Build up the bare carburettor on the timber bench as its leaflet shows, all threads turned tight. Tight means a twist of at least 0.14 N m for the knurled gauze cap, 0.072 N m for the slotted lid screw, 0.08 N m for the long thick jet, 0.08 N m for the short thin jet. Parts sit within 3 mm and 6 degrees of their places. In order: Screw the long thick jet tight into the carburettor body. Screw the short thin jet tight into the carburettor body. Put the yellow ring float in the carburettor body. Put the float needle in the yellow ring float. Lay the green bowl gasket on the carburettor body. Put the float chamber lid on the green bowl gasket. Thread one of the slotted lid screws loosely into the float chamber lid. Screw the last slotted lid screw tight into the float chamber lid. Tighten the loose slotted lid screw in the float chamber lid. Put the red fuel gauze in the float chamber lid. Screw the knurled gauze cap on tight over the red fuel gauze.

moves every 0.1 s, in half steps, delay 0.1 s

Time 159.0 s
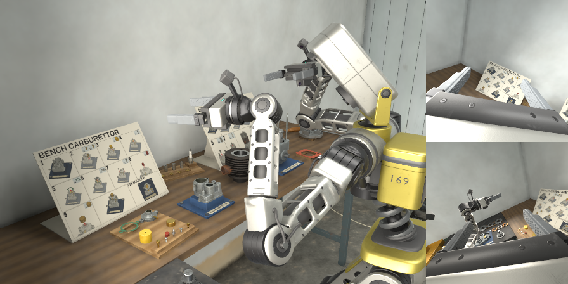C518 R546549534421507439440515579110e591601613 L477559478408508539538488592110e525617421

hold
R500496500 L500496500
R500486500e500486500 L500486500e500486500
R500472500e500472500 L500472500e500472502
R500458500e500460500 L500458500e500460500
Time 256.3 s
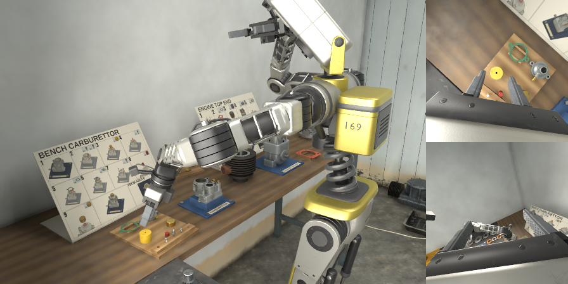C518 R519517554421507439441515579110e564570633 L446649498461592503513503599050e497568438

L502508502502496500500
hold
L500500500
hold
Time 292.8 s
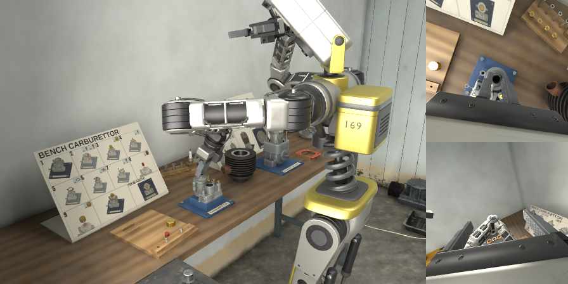C518 R519517554421507439441515579110e564570633 L483640562464591522551500586021e475566488

hold
hold
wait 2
L500488500
L498478494500500498500
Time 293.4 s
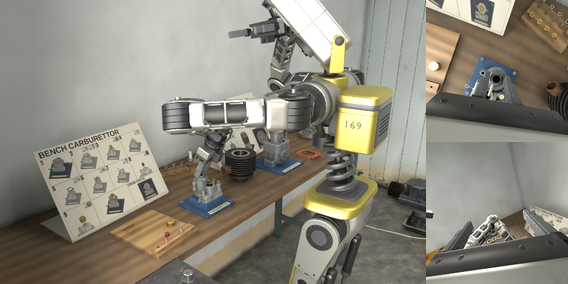C518 R519517554421507439441515579110e564570633 L483640562463590522551500586031e475566488

L490480473498500496500
L481490445495502492500
L473496418493502491500
L468500400491502489500
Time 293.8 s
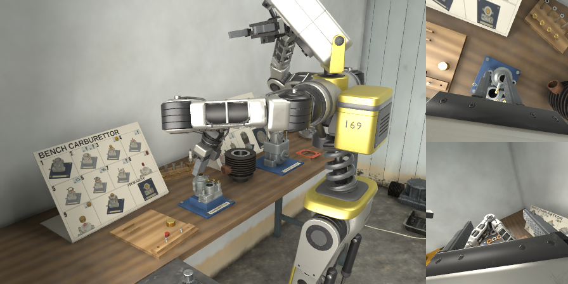C518 R520517554421507439441515579110e564570633 L481636556466592520552500585031e476564480

L465502393491504487500
L463502391489504485500
L463502391489504485500
L463502393491504487500
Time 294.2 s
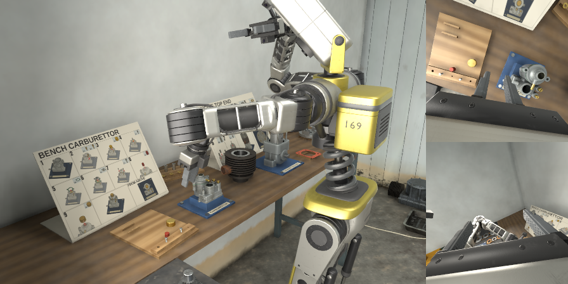C518 R519517554421507439441515579110e564570633 L473636530477596514554501584031e487564451

L463502393491504487500
L465504393489504487500
L465514397489506485500
L468532402489506485500
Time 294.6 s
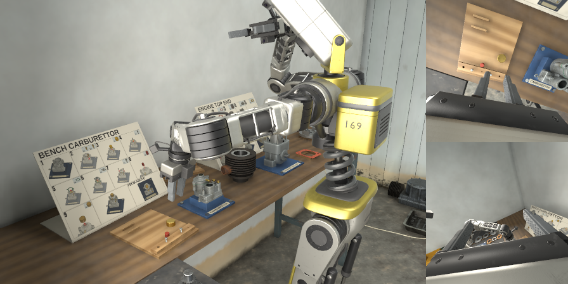C518 R520517554421507439441515579110e564570633 L465637507488599508557501582031e499565437

L478556428491504485500
L488574455491504487500
L494564480493502493500
L500540494496502496500
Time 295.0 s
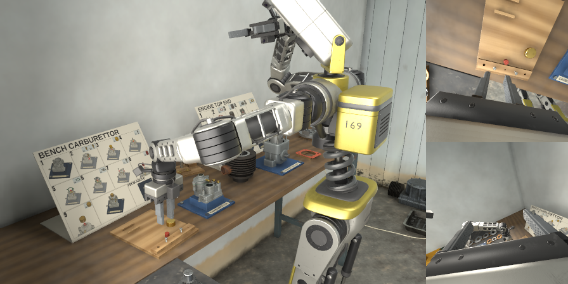C518 R520517554421507439441515579110e564570633 L461648493498600502559500580031e499566437

L500518500
hold
L500500500
hold
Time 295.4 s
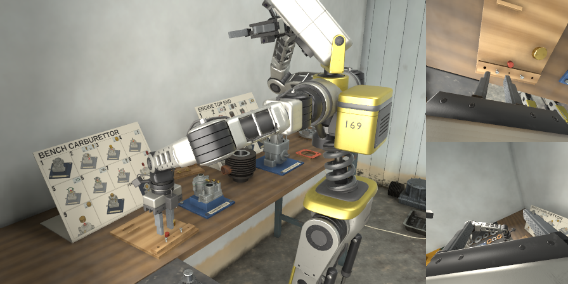C518 R519517554421507439441515579110e564570633 L460654492500600500560500580031e497567439

hold
L500510500
L500522500
L500528500
L500526500
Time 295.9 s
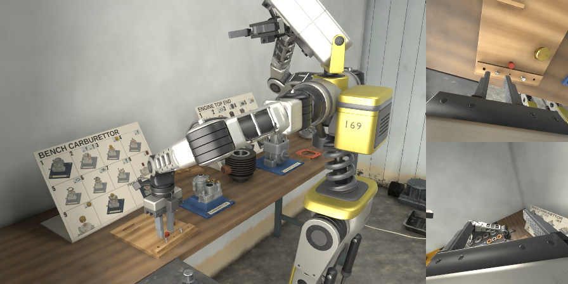C518 R519517554421507439441515579110e564570633 L461657492500600500560500580031e496567440

L500520500
L500512500
L500506500
hold
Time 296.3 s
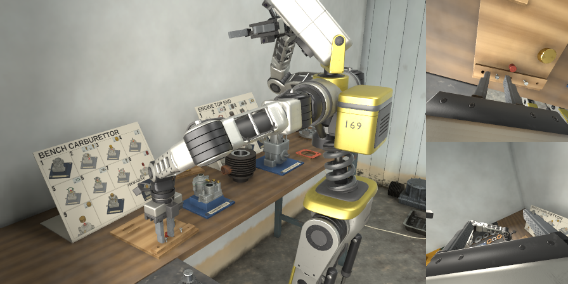C518 R519517554421507439441515579110e564570633 L461660492500600500560500580031e495568441

L500500500
hold
L500500500500500500470
hold
hold
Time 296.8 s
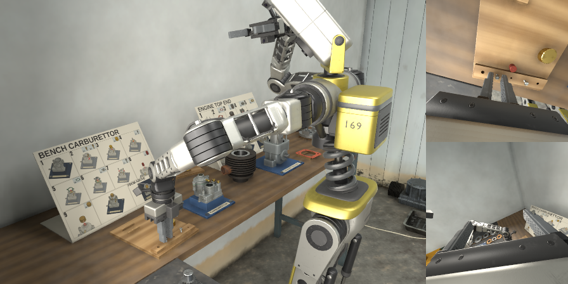C518 R519517554421507439441515579110e564570633 L461661492500600500560500580008e495568441

hold
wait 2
L500488500
L500472500500498500500
L500450502502486500500
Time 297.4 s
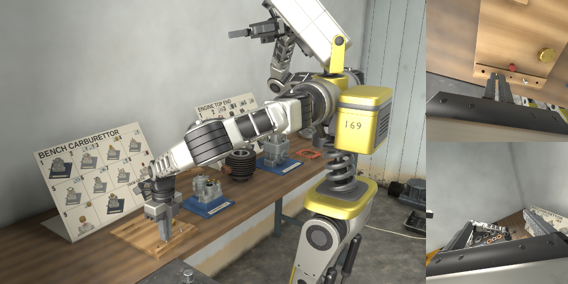C518 R519517554421507439441515579110e564570633 L461658492500600500560500580008e496567440

L500430504500472500500
L505412516500456500500
L511404533500442500500
L517420563500434498500
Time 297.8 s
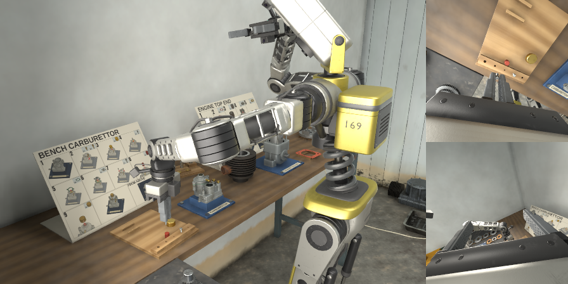C518 R519517554421507439441515579110e564570633 L461642495499600501537500593008e499566437

L526446590500432498500
L529474606500434498500e441490565
L531492612500436500500e438488579
L533500614500438500500e443492591
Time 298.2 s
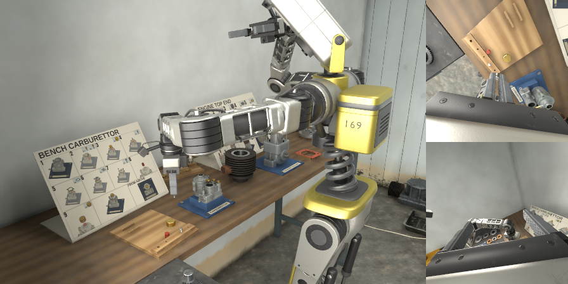C518 R519517554421507439441515579110e564570633 L467632515500600500488500599008e491564445

L533500614500440500500e449494592
L531500612502440500500e456496600
L531500610502440500500e465500605
L531508604500444500500e472504601
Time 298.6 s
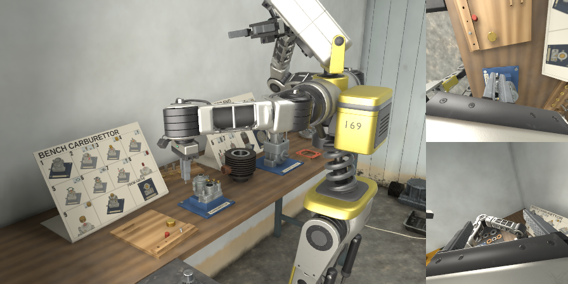C518 R519517554421507439441515579110e564570633 L474632540500600500445500584008e479563466

L525516588500452500500e483508590
L515524555502470500500e492510555
L506528522502488500500
L500518504
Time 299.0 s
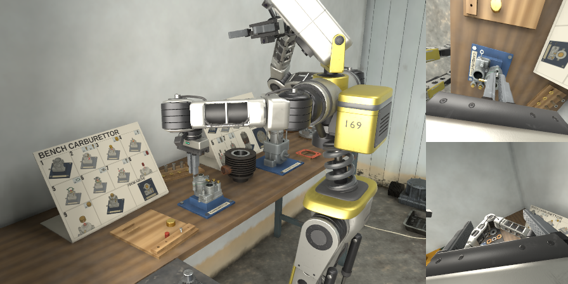C518 R519518554421507439441515579110e564570633 L478636556500600500424500565008e475564485

hold
hold
hold
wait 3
L500504498
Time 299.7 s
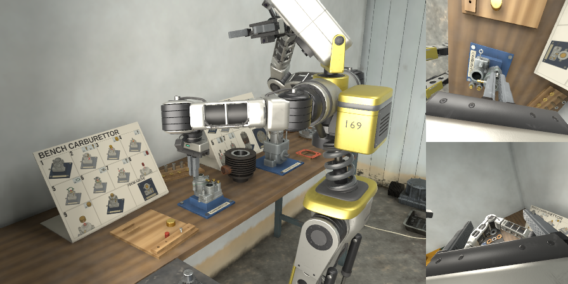C518 R519517554421507439441515579110e564570633 L478637556500600500423500564008e475565486

L500508498
hold
L500502500
hold
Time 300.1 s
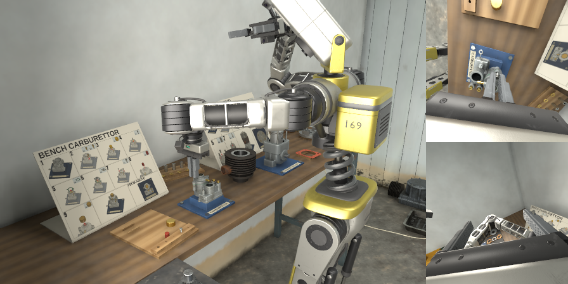C518 R519517554421507439441515579110e564570633 L478639555500600500423500564008e475566485

hold
L500504500
L500506500
hold
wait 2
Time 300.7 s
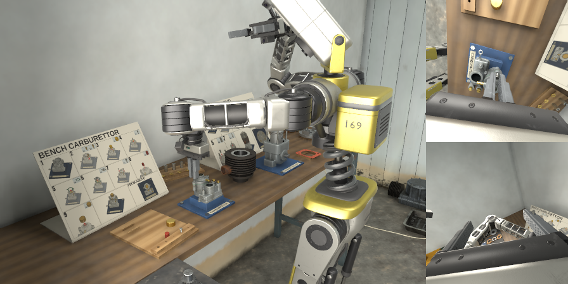C518 R519517554421507439441515579110e564570633 L479639555500600500423500564008e475566486

L500502500
hold
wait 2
L500504500
L502508500
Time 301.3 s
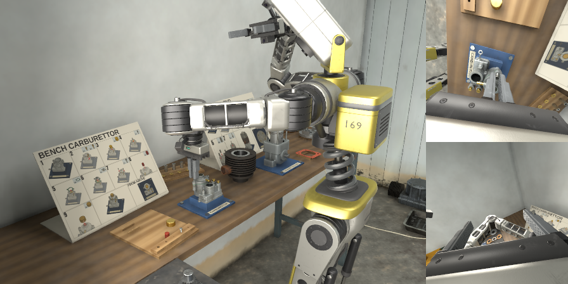C518 R519517554421507439441515579110e564570633 L478640555500600500423500564008e475566486

L502508500
L500506500
L500504500
hold
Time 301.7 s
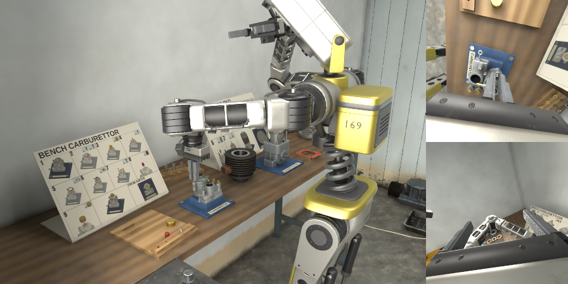C518 R519517554421507439441515579110e564570633 L479641555500600500423500564008e475567486

hold
L500502500
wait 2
L500502500
L500506500
L500510500
L500514500
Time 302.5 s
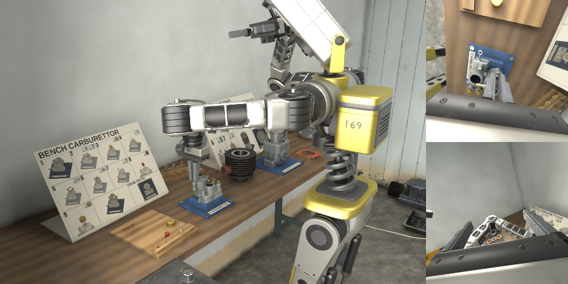C518 R520517554421507439441515579110e564570633 L479642555500600500423500564008e475567486

L500500498
hold
hold
hold
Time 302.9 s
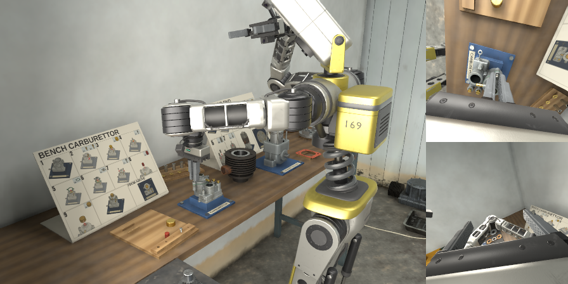C518 R519518554421507439441515579110e564570633 L479642556500600501423500564008e475567486

hold
hold
L500498500
L500496500
L498496500
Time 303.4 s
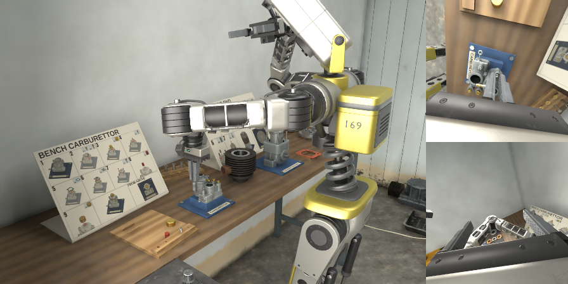C518 R519517554421507439441515579110e564570633 L479641555500600500423500564008e475567486

hold
hold
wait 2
L500502498
hold
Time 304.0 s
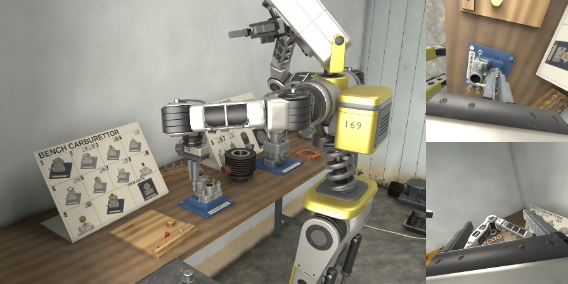C518 R519517554421507439441515579110e564570633 L479641556500600500423500564008e475567486

hold
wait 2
L500502500
hold
L500502500
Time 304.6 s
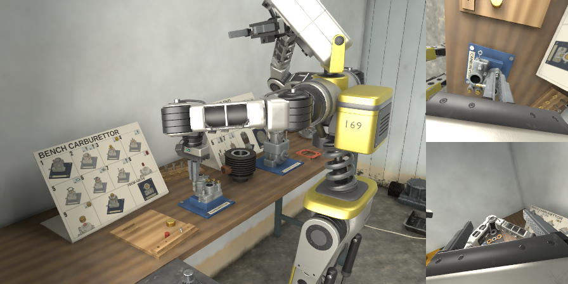C518 R519517554421507439441515579110e564570633 L479641555500600500423500564008e475567486

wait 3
L500502500
L500508500
L498510500
L500500500
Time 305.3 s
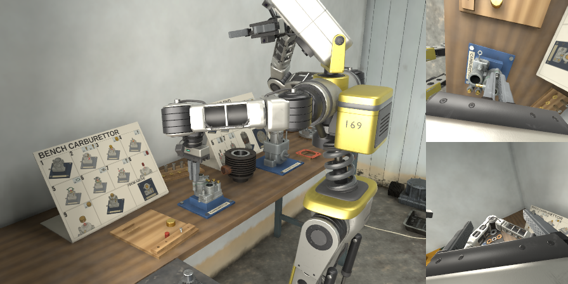C518 R520517554421507439441515579110e564570633 L479642556500600500423500564008e475567486

hold
hold
hold
hold
hold
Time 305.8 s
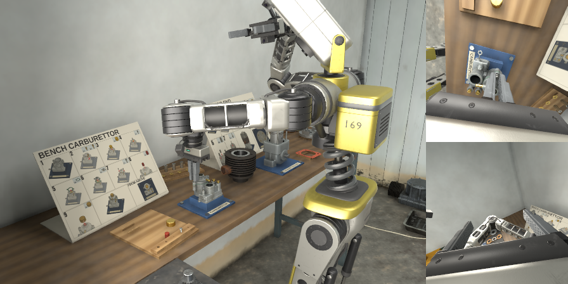C518 R519517554421507439441515579110e564570633 L479642555500600500423500564008e475567486

hold
L500498500
L500498498
L502498498
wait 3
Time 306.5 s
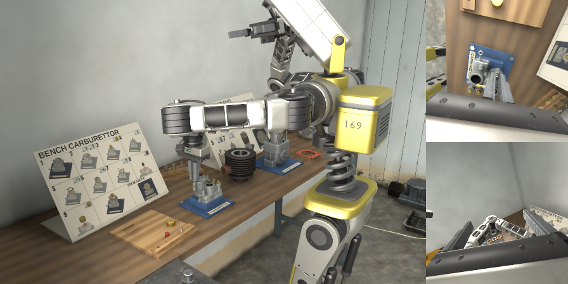C518 R519517554421507439441515579110e564570633 L479641555500600500423500564008e475567486

hold
L500502500
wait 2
L500498500
L500496500
hold
L502498500
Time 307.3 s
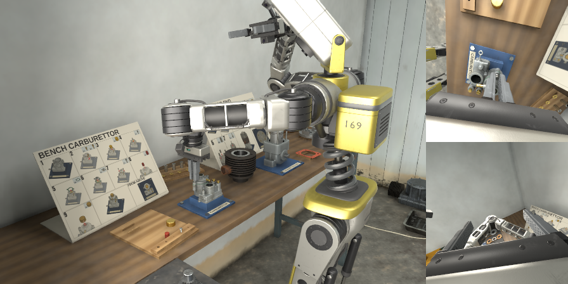C518 R519517554421507439441515579110e564570633 L479641555500600500423500564008e475567486

hold
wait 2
L500502500
L500504500
hold
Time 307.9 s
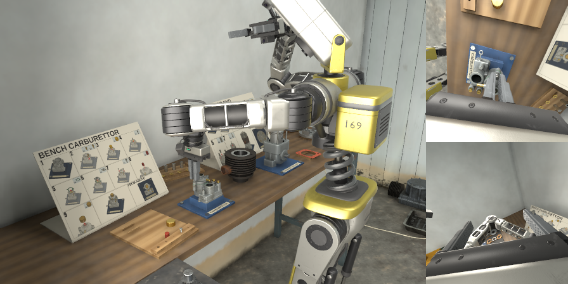C518 R519517554421507439441515579110e564570633 L479641555500600500423500564008e475567486

hold
hold
L500502500
hold
L500502500
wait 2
L500498500
L500496500
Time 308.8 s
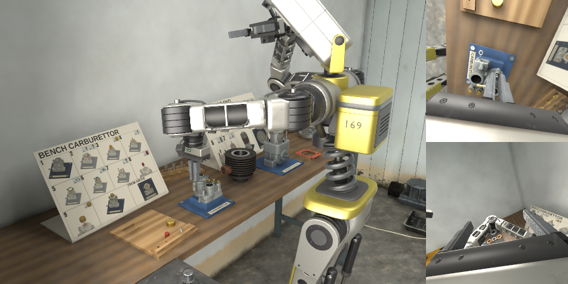C518 R520517554421507439441515579110e564570633 L479641555500600500423500564008e475567486

L498496502
L496498502
L496500502
hold
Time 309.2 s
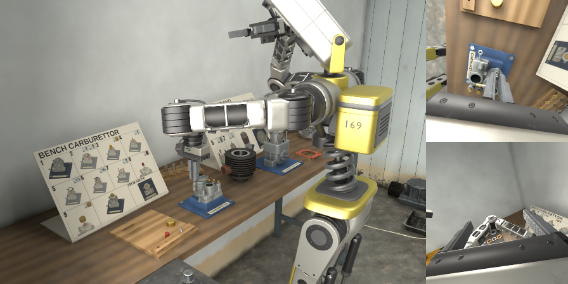C518 R519517554421507439441515579110e564570633 L479641556500600500423500564008e475567486

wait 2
L500502500
hold
L500502500
hold
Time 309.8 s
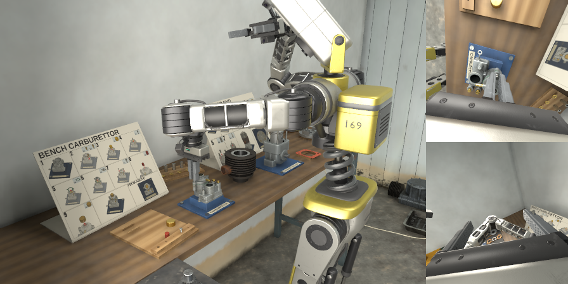C518 R519517554421507439441515579110e564570633 L478641556500600500423500564008e475567486

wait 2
L500502500
hold
L500502500
hold
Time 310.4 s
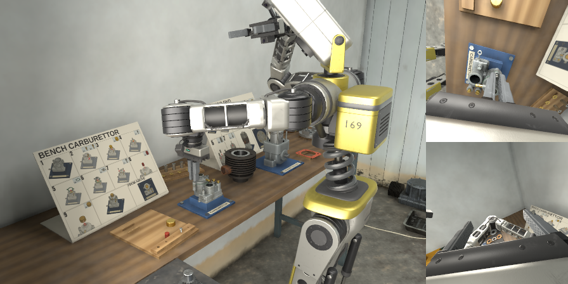C518 R519517554421507439441515579110e564570633 L478642556500600500423500564008e475568486

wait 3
L500502500
L500506500
L500510500
L500500500
hold
hold
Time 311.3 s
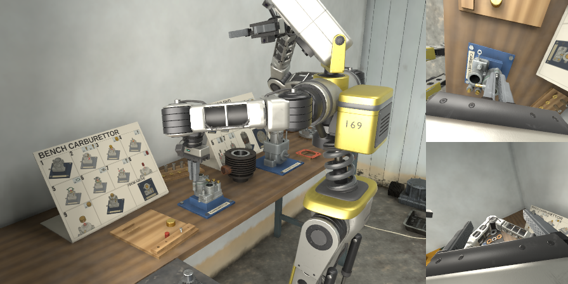C518 R519517554421507439441515579110e564570633 L479642556500600500423500564008e475568486

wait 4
L500498500
L500498498
L500498496
hold
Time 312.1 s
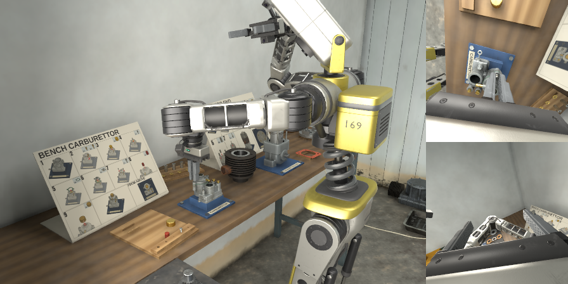C518 R519517554421507439441515579110e564570633 L479642556500600500423500564008e475568486

hold
hold
L498502500
hold
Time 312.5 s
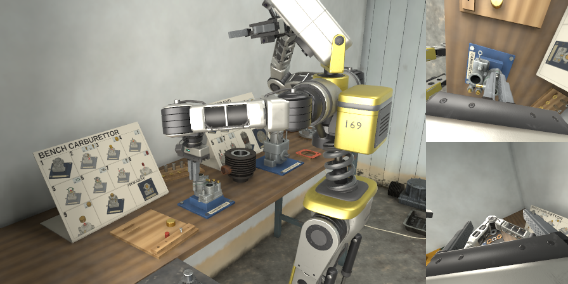C518 R519517554421507439441515579110e564570633 L479642555500600501423500564008e475568485

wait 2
L500502498
hold
L500506498
L500510500
L500500500
hold
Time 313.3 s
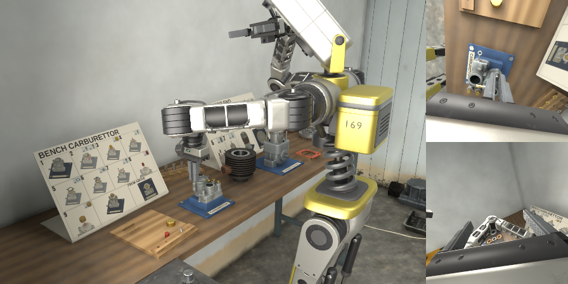C518 R520517554421507439441515579110e564570633 L478642555500600501423499564008e475568486

hold
hold
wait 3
L500498498
hold
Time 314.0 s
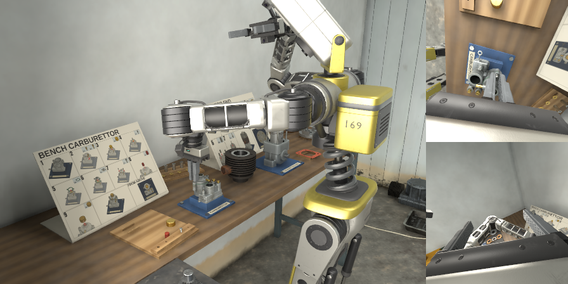C518 R519517554421507439441515579110e564570633 L479642555500600500423500564008e475568486

hold
hold
L500500502
L502500502
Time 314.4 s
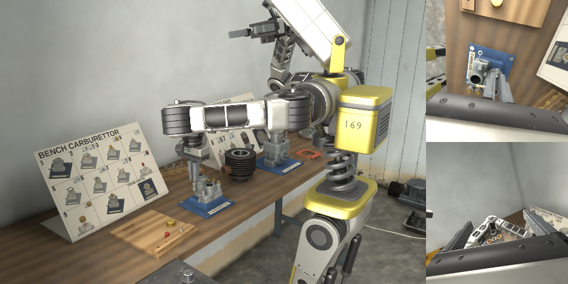C518 R519517554421507439441515579110e564570633 L479642555500600501423500564008e475568485

L502500502
hold
hold
L500502502
L500504502
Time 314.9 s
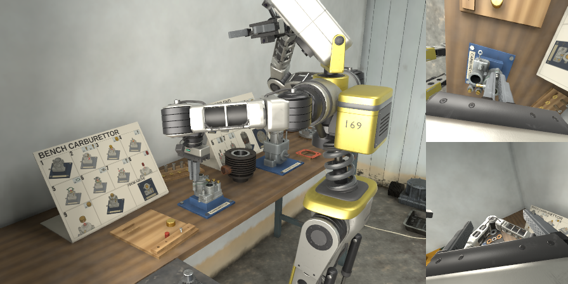C518 R519517554421507439441515579110e564570633 L479642555500600500423500564008e475568486

L500504500
hold
hold
hold
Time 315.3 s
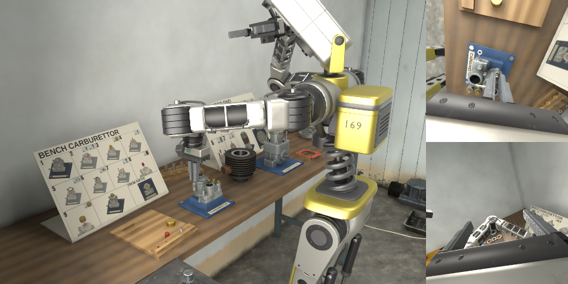C518 R519517554421507439441515579110e564570633 L479642556500600500423500564008e475568486

L502502500
L502504500
L502506500
L502506500
L502504498
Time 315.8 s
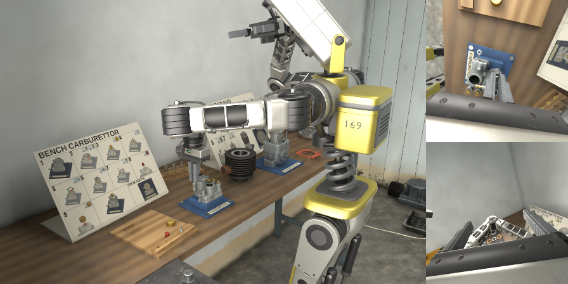C518 R519517554421507439441515579110e564570633 L479643556499600500423499564009e475568486

hold
hold
L502502498498544498500
L500500498498588498500
L500500498500604500500
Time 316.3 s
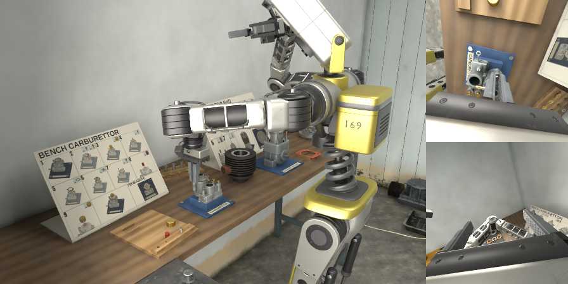C518 R519517554421507439441515579110e564570633 L479643556500600500432500574008e475568486

L500498498500606500500e500494498
L500498498500604500500
L500498498500600500500
L500498498500598500500e500494500
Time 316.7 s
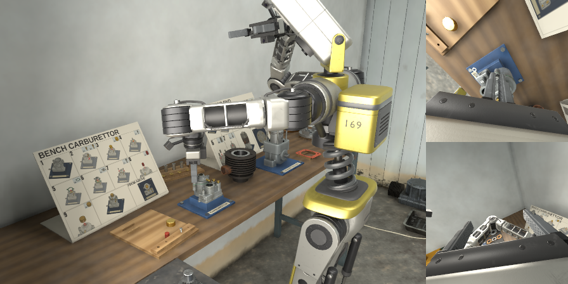C518 R519517554421507439441515579110e564570633 L479643556500600500505500600008e475568486

L500498498500598502500
L500498498500598502500
L500498498498598500500
L500498498498598500500e499490508
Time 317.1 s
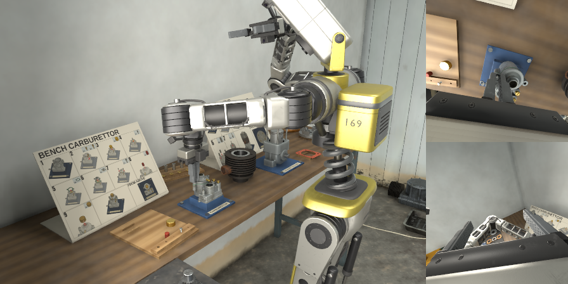C518 R519517554421507439441515579110e564569633 L479643556500600501571499570008e475567486

L502498498500598502500
L502498498500596502500
L502498498498596500500
L502498498498598500500
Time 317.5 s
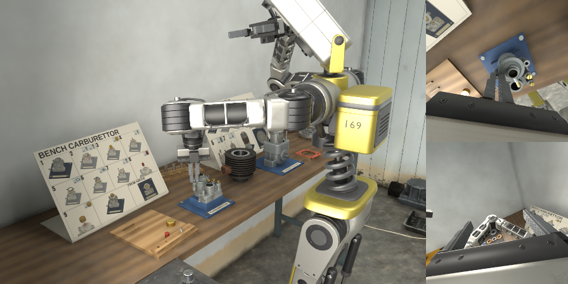C518 R519517554421507439441515579110e564570633 L479643556500600501600500504008e475566487

L502498498498598500500
L502498498500598500500
L502498498500598500500e500494500
L502498498498596500500
